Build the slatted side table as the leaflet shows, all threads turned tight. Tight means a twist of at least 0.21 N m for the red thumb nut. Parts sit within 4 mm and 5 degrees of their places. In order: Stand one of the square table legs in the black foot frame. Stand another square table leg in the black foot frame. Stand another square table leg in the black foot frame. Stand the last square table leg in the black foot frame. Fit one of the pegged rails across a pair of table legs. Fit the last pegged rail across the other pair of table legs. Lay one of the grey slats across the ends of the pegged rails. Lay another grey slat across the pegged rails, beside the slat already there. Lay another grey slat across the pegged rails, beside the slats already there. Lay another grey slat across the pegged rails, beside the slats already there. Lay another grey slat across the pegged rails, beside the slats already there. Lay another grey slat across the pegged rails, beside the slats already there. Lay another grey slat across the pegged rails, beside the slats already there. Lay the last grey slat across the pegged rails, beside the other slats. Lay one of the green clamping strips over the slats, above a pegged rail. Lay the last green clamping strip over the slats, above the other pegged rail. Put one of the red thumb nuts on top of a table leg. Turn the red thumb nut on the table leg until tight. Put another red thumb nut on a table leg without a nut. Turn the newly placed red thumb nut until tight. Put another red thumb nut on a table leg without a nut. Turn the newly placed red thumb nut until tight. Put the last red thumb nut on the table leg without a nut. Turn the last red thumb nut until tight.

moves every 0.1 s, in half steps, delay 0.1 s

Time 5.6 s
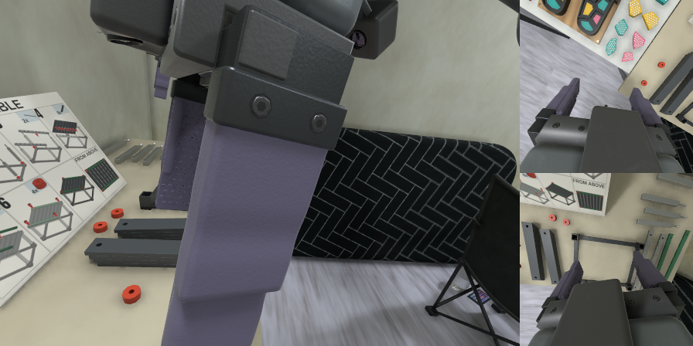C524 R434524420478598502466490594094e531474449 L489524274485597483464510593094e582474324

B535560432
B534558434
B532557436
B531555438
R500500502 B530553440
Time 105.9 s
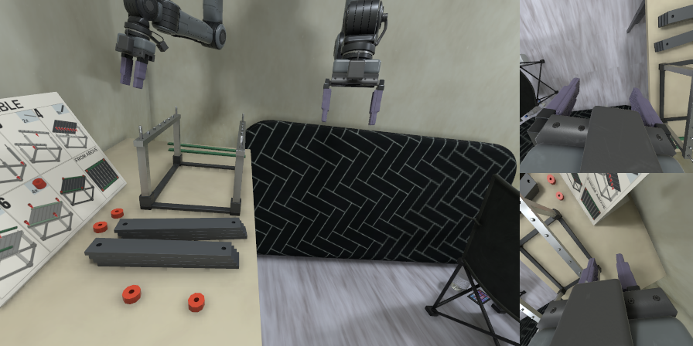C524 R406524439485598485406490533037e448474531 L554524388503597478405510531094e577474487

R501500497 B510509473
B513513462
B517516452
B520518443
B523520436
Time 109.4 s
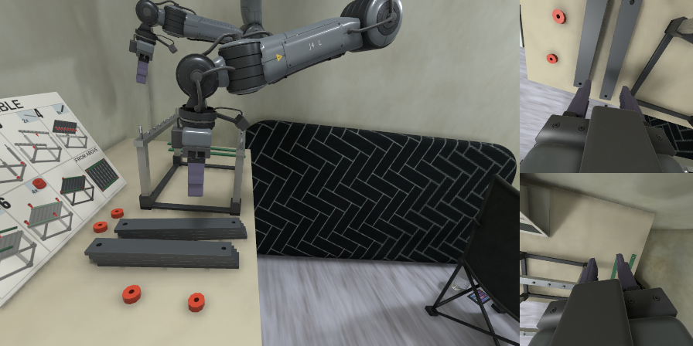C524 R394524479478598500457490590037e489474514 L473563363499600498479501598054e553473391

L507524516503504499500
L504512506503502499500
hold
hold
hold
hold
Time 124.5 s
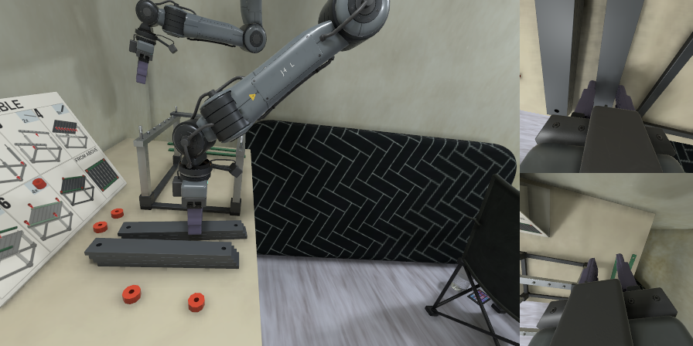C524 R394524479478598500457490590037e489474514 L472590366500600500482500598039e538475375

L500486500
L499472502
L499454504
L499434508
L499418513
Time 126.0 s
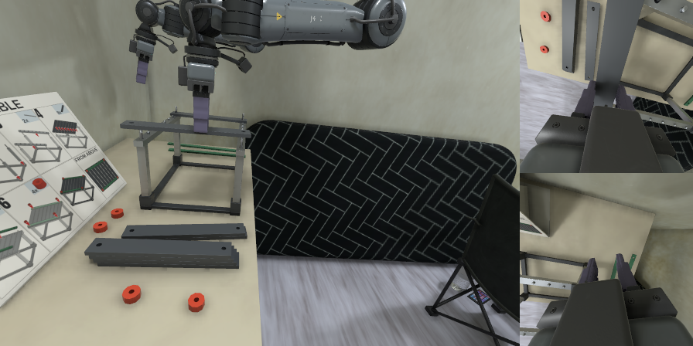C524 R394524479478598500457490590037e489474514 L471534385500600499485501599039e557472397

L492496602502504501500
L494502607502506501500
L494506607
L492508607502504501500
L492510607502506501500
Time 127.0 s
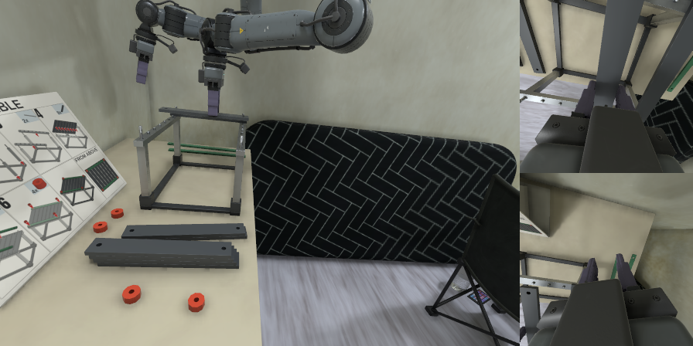C524 R394524479478598500457490590037e489474514 L467538443500600499493501600039e538476386

L496514571
L497514551
L498512527
L499508513
L501506503
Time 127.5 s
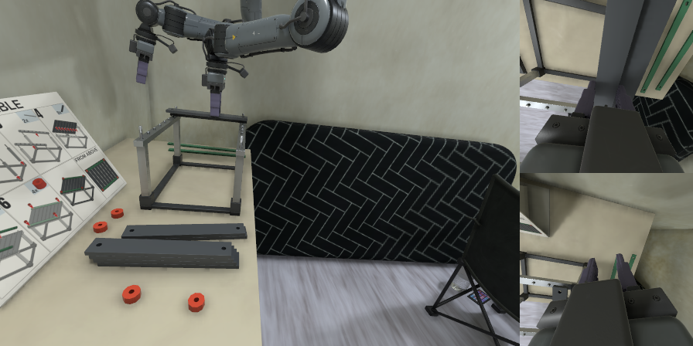C524 R394524479478598500457490590037e489474514 L466541457500600500495500600039e527476392

L500502500
hold
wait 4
L500502500
L500504500
L500506500
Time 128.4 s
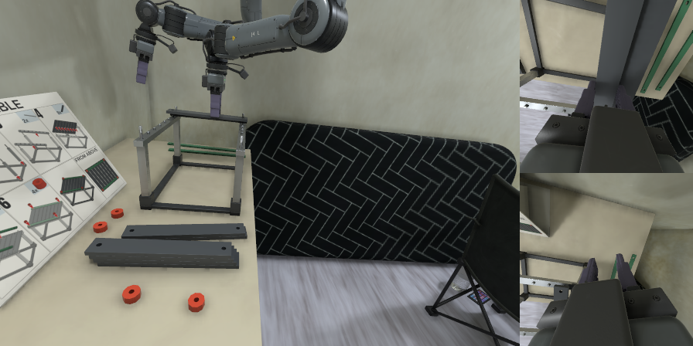C524 R394524479478598500457490590037e489474514 L466542458500600500495500600039e527476392

L500508500
L501508498
L501508498
L500506500
hold
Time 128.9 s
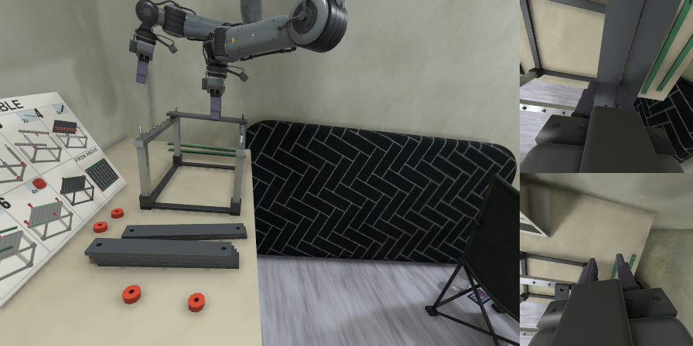C524 R394524479478598500457490590037e489474514 L466544457500600500495500600039e527476392

hold
L500500500
hold
L500500500500502500510
L500500500500502500509
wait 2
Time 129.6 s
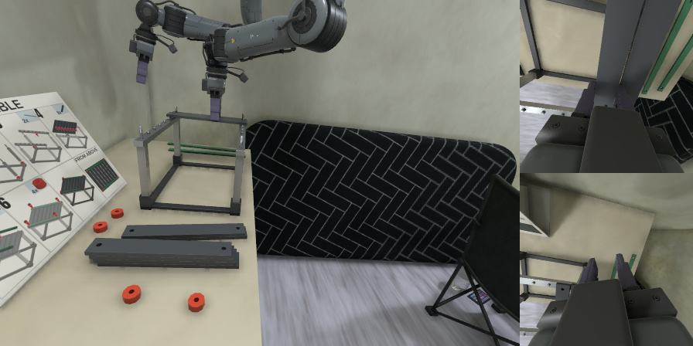C524 R394524479478598500457490590037e489474514 L466544457500600500496500600039e526476392

hold
hold
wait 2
L500496500
L499490497500502500506
L499486487500510500500
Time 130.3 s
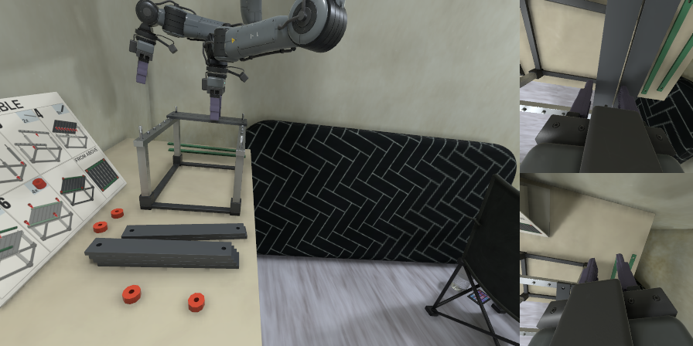C524 R394524479478598500457490590037e489474514 L466544457500600500496500600048e526476392

L499486476500522500500
L497488458500538500500
L492490443500552500500
L492498428498564499500
L491506419498574499500
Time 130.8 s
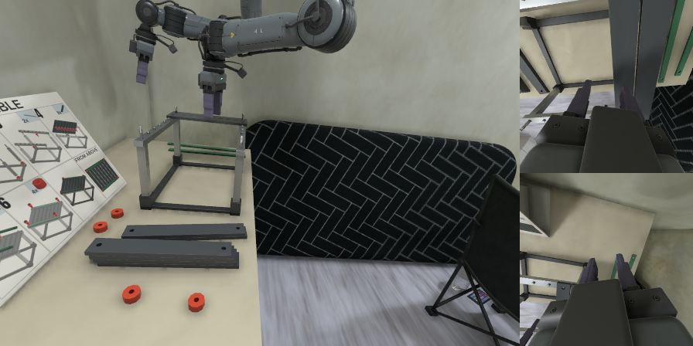C524 R394524479478598500457490590037e489474514 L465540447500600500530500595054e531476389

L493514415500578500500e508498480
L493522414500578500500e495498470
L491530413500578500500e483496455
L491534415500578500500e472490435
L491536415498578499500
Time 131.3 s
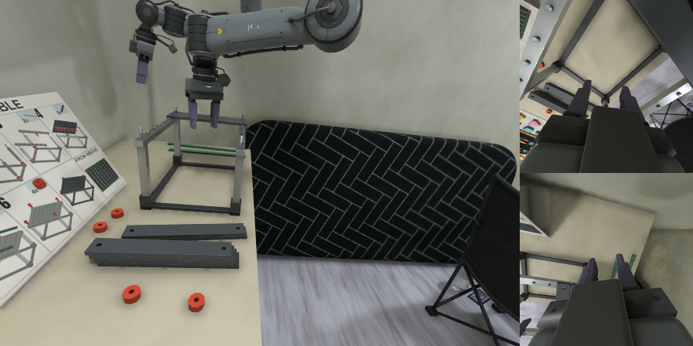C524 R394524479478598500457490590037e489474514 L463546423500600500587500550054e532476380

L491536415498578499500
L491536415501576498500
L491538415501578498500
L491538415500578500500
L493536415502578501500
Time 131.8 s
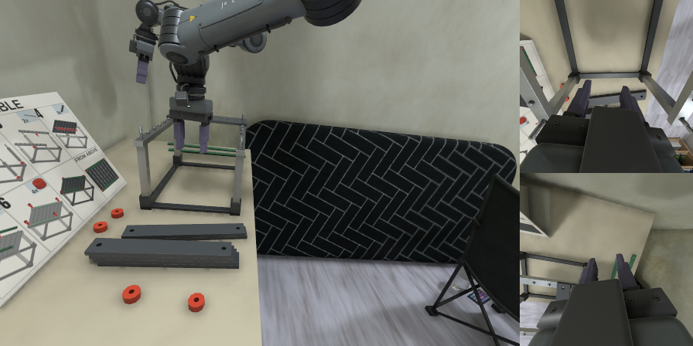C524 R394524479478598500457490590037e489474514 L460557399500600500597499477054e520468356

L493536415502578501500
L491536415500578500500
L493536415500578500500
L491534419500576500500
L493530426500568500500
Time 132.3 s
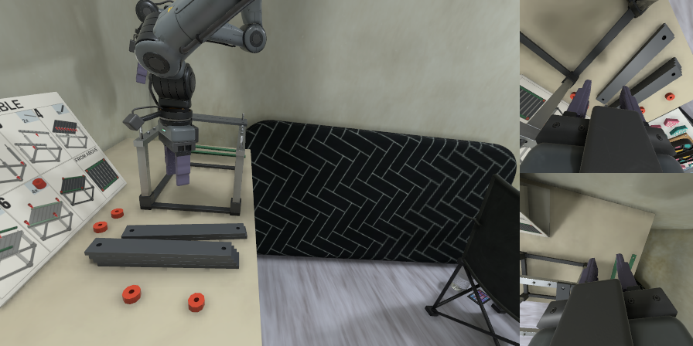C524 R394524479478598500457490590037e489474514 L458567376500600500556500417054e512458340

L494526439500556500500
L497518458500540500500
L497510475500526500500
L498506488500512500500
L500502496
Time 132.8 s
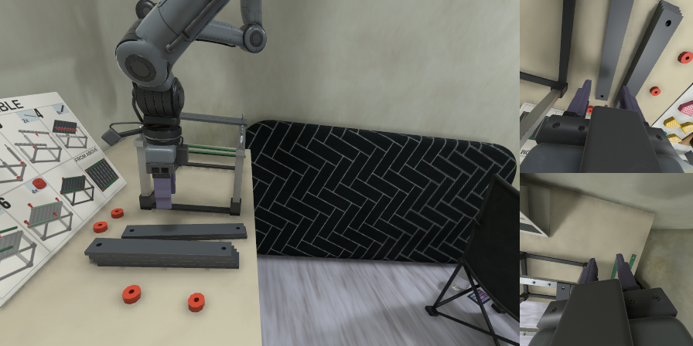C524 R394524479478598500457490590037e489474514 L457572363501600500518500402054e507453336

hold
hold
hold
L504510501
L507524503
L512542503
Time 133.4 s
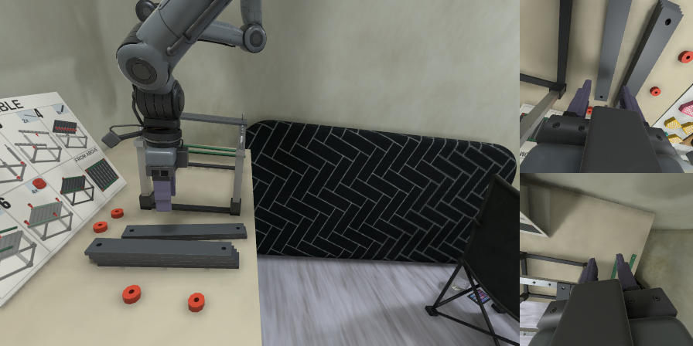C524 R394524479478598500457490590037e489474514 L457574363500600500518500402054e507453337

L516556502
L518558503
L514554503
L508544501
L506532500
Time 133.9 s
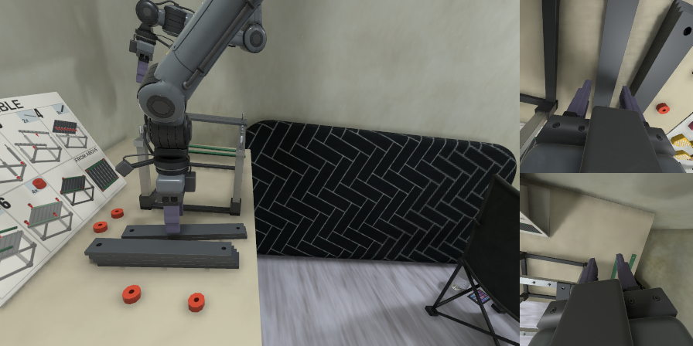C524 R394524479478598500457490590037e489474514 L461588364501600500518500402054e505459345

L503518499
L500510500
hold
L500502500
L500500500500500500460
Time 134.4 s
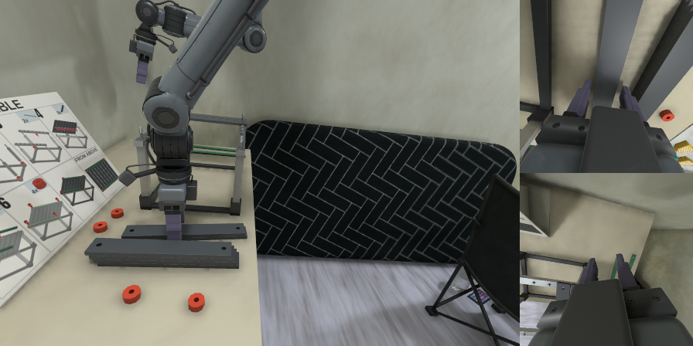C524 R394524479478598500457490590037e489474514 L461592363500600500518500402054e504461350

L499500502500500500460
L500500500500500500460
L500500500500500500460
L500500500500500500460
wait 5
L500494500
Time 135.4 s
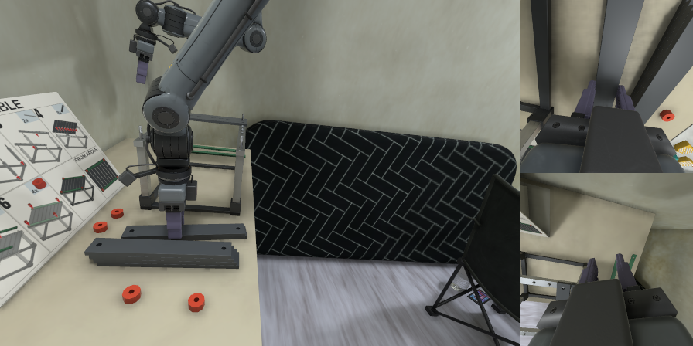C524 R394524479478598500457490590037e489474514 L461592363500600500518500402039e503461350

L500486500
L500470500
L499452504
L499428508
L497412512
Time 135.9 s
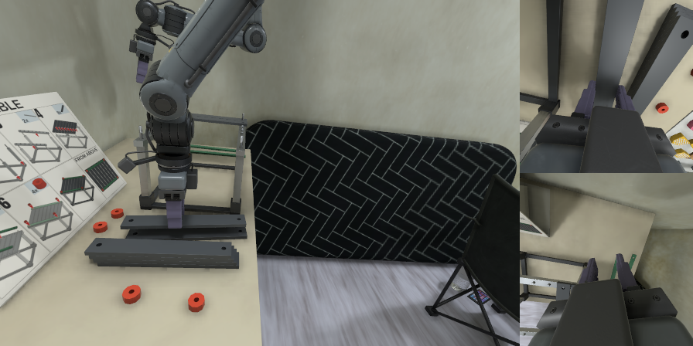C524 R394524479478598500457490590037e489474514 L461584364500600500518499402039e506458344

L499402513500502500500
L500396517
L498392516
L497392518
L497398525501502498500
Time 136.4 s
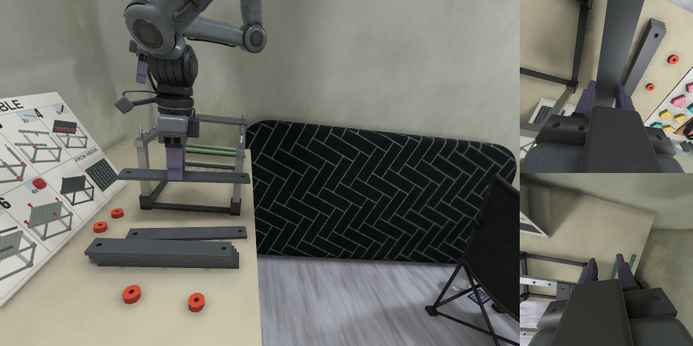C524 R394524479478598500457490590037e489474514 L461555369499600499517500401039e513449330

L497406535
L497424552501502498500
L494446571501502498500e455502517
L492468591501504498500e426498529
L490486601500506500500e405492538
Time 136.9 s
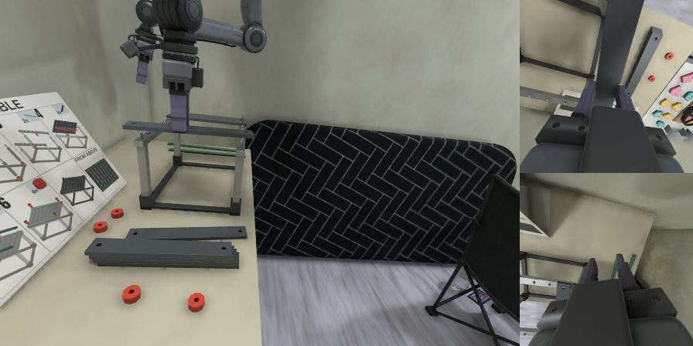C524 R394524479478598500457490590037e489474514 L460534383500600500515500401039e508445328

L491498606500506500500e399490550
L492504608501504498500e397490565
L490506608501504498500e409496578
L490508608500506500500e421502585
L492512608500506500500e434504592
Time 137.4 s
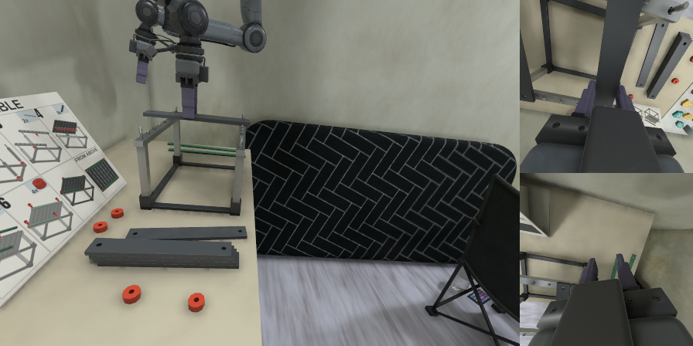C524 R394523479478598500457490590037e489474514 L457535412500600500510500401039e482443344

L492512608500504500500e451512597
L491514604500504500500e466518596
L492516596500504500500
L494516575500504500500
L496514554
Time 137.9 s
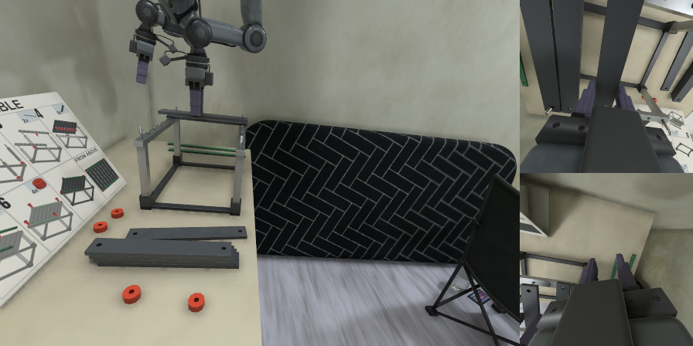C524 R394524479478598500457490590037e489474514 L455539440500600499506499400039e469446370

L499512530
L499510513
hold
hold
L498500499500502500500
hold
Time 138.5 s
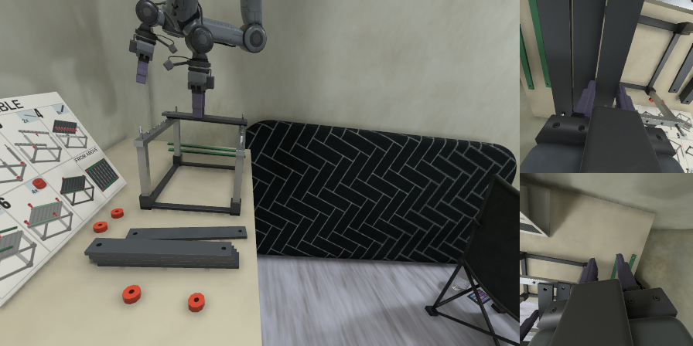C524 R394524479478598500457490590037e489474514 L454541446500600499505499400039e469448378

hold
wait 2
L503502499
L503504499500498500500
L503506499
L500508500
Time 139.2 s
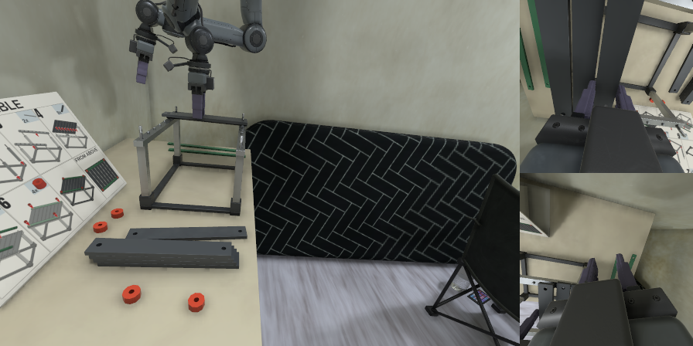C524 R394524479478598500457490590037e489474514 L455542446500600499505499400039e469448378

L500510500
L500508500
L500506500
hold
hold
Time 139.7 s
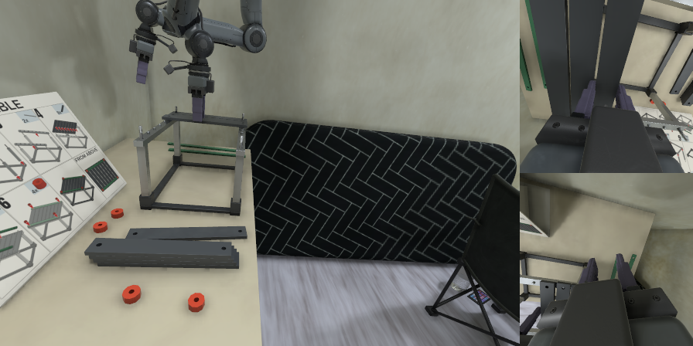C524 R394524479478598500457490590037e489474514 L455544446500600499505499400039e469449378

hold
L500500500500500500510
L500500500500500500509
hold
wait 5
L500496500
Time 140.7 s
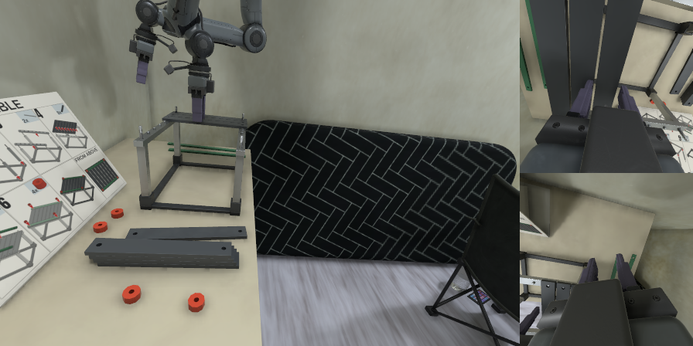C524 R394524479478598500457490590037e489474514 L455544446500600499505499400048e469449378

L501490496500500500506
L501486486
L501486470500498500500
L500488451
L503494432500496500500
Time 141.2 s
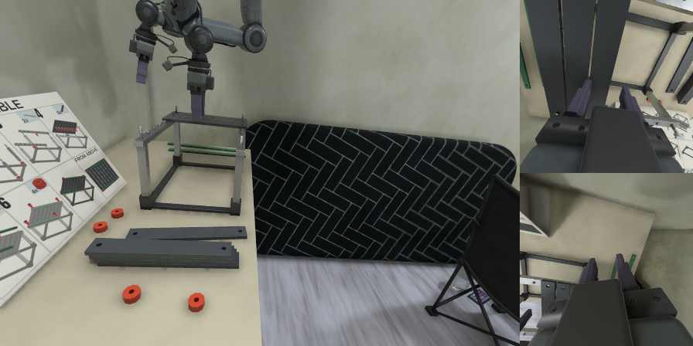C524 R394524479478598500457490590037e489474514 L455541441500600499506499400054e469448375

L503506415
L504518407500496500500
L505530405500496500500
L505540405500496500500
L504546407500496500500
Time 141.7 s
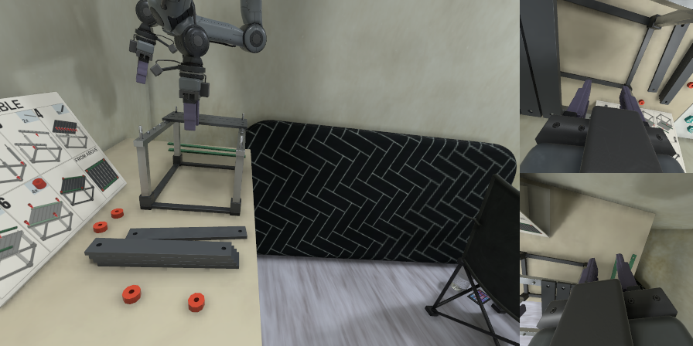C524 R394524479478598500457490590037e489474514 L456546417500600499509499400054e475445355

L504546409500496500500
L504548409502496501500
L504548409502496501500
L505548410500496500500
L505548410500496500500
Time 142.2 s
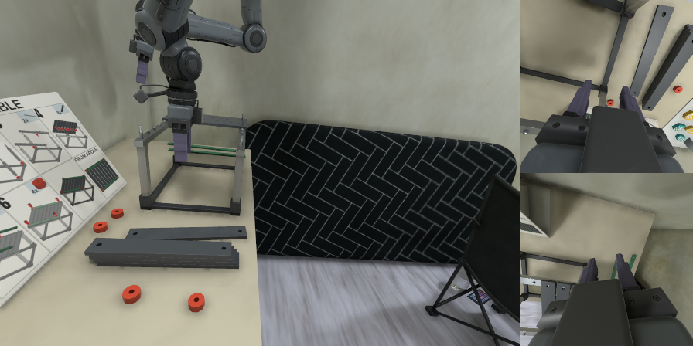C524 R394524479478598500457491590037e489474514 L457559392500600500513500401054e486444340

L504548409500496500500
L505546412500496500500
L505540422
L504534435500496500500
L501524455
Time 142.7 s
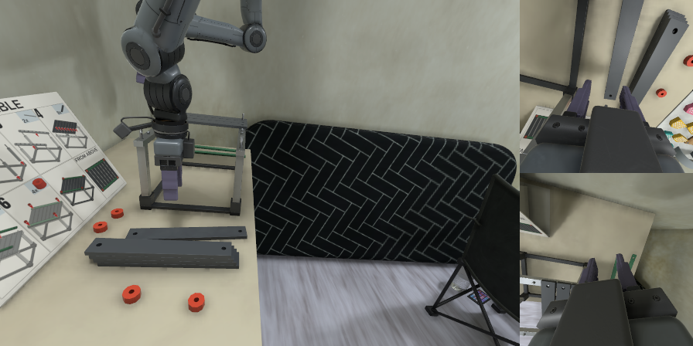C524 R394524479478598500457490590037e489474514 L458571368501600500517500401054e493444335

L500516472
L500508485
L501502496
hold
hold
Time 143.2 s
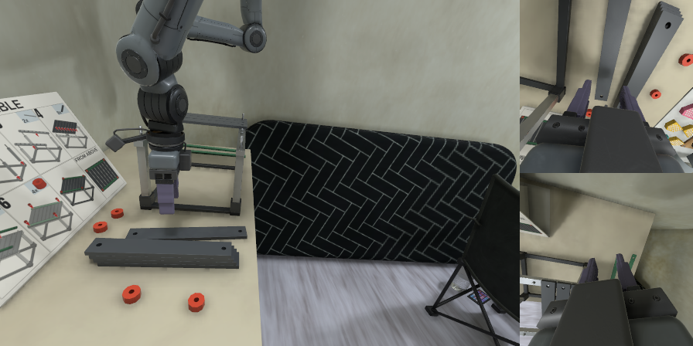C524 R394524479478598500457490590037e489474514 L458574363500600500518500402054e494444335

hold
L502510501
L506522502
L513542505
L516556504
L516560504
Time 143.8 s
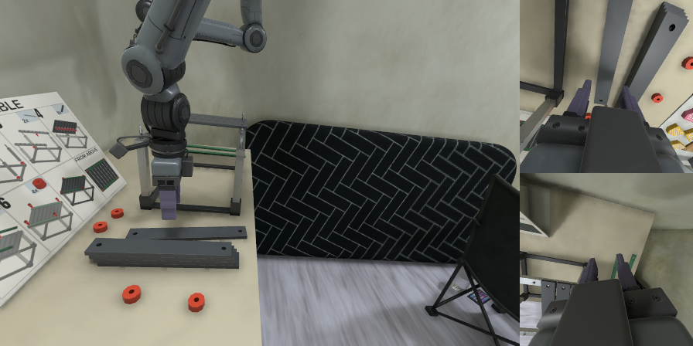C524 R394524479478598500457490590037e489474514 L460580363501600500518500402054e494448338

L512554503
L507542503
L504532501
L502520501
L500510500
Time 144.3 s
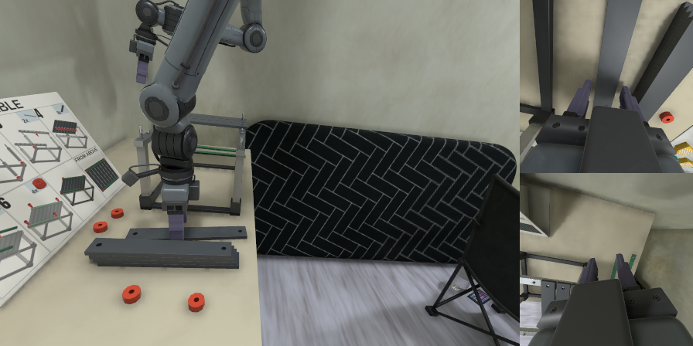C524 R394524479478598500457490590037e489474514 L463593364501600500518500402054e494456350

L500504500
hold
hold
L501500498500500500460
L500500500500500500460
L500500500500500500460
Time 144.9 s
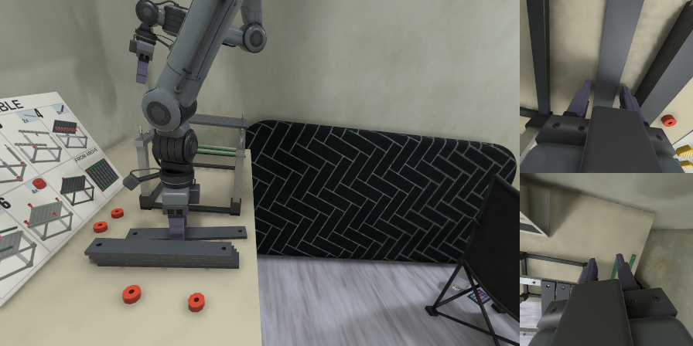C524 R394524479478598500457490590037e489474514 L463594364500600500518500402054e494457351

hold
L500500500500500500460
hold
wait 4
L500494500
L500488500
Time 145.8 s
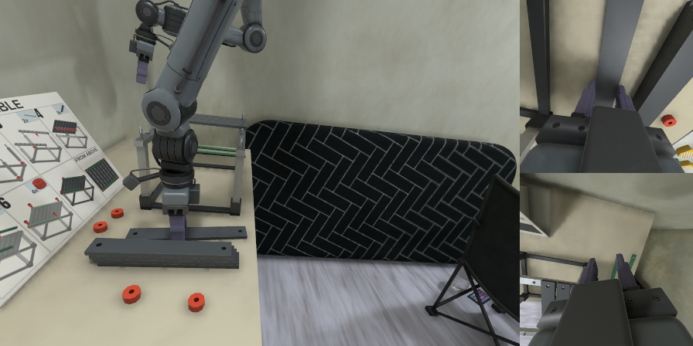C524 R394524479478598500457490590037e489474514 L463594364500600500518500402039e494457351

L500474500
L499456504
L498436506e499456442
L498420510e501448438
L499410513e505446439
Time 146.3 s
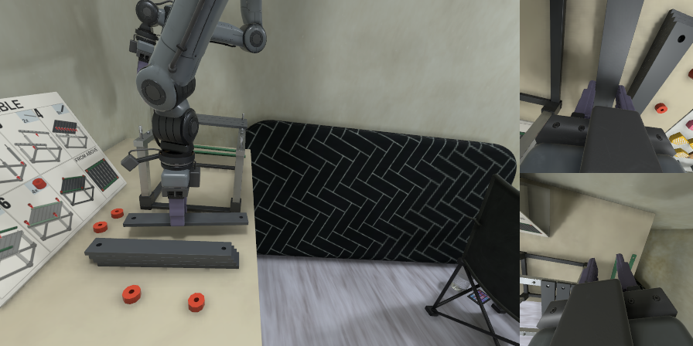C524 R394524479478598500457490590037e489474514 L463582365500600500518500402039e495451341

L499402514
L498398516500502500500
L498398516
L499400519
L498402523
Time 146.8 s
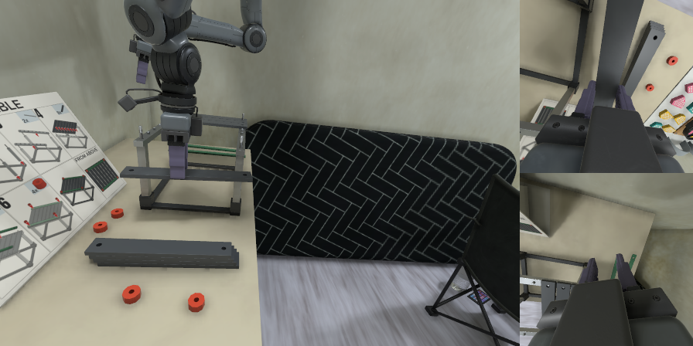C524 R394524479478598500457490590037e489474514 L462555369500600500517500401039e497436326

L496412533501502498500
L495426545501504498500e474476501
L493448566501504498500e458492520
L489468582500504500500e447508535
L489486594500504500500
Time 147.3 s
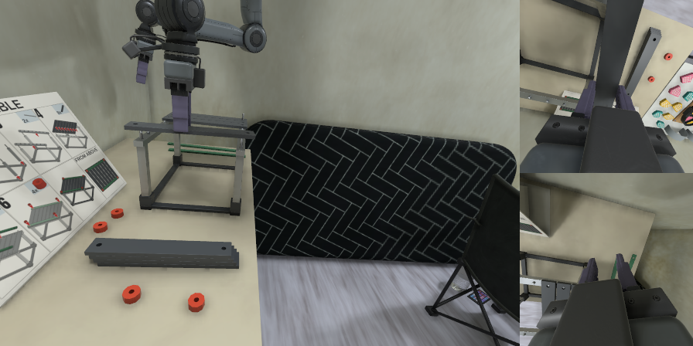C524 R394524479478598500457490590037e489474514 L461535382500600500514500401039e493428324

L488496601501506498500
L488502603501506498500
L488508603500506500500
L489512603500506500500
L490514601500506500500
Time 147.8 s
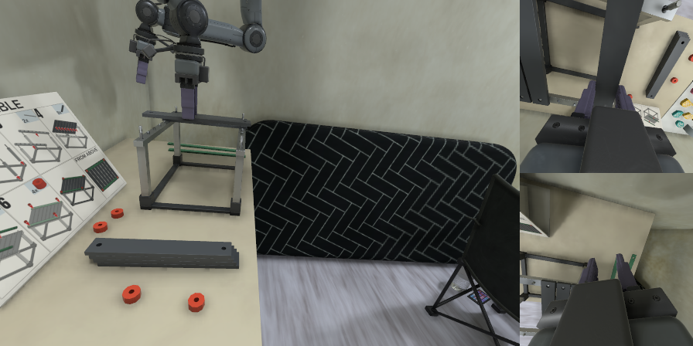C524 R394524479478598500457490590037e489474514 L458535410500600500509500400039e477436342

L489516594500504500500
L490518584500504500500
L493518566500504500500
L494518547
L499514525500502500500
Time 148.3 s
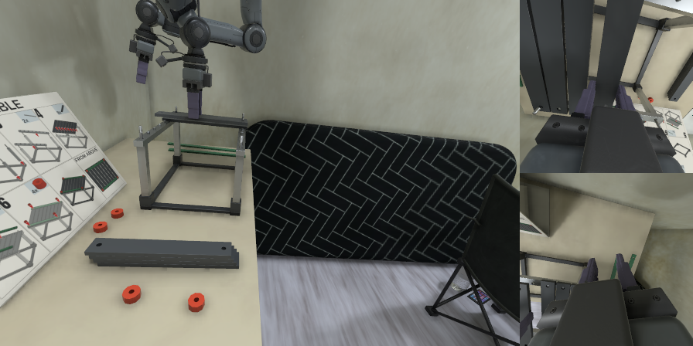C524 R394524479478598500457490590037e489474514 L455540433501600500505500400039e469443364

L500510511
hold
hold
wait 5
L500502500
L500506500500498500500
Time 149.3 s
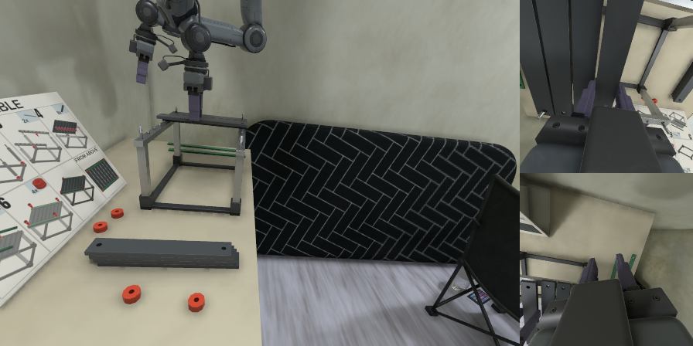C524 R394524479478598500457490590037e489474514 L455542435501600500504500400039e468445368

L502508501
L502508501
L500508500
L500508500
L500506500
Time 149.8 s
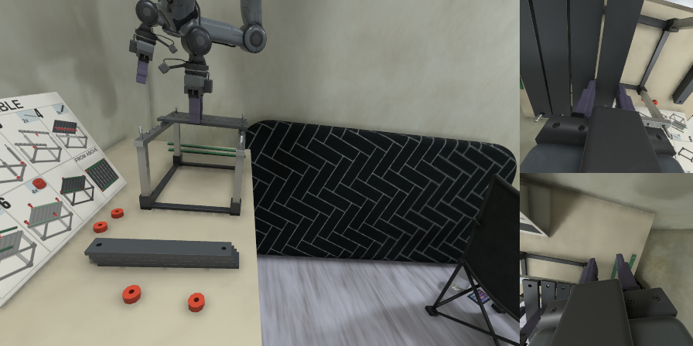C524 R394524479478598500457490590037e489474514 L455544435501600500505500400039e469446368

hold
hold
hold
L500500500500500500510
L500500500500500500509
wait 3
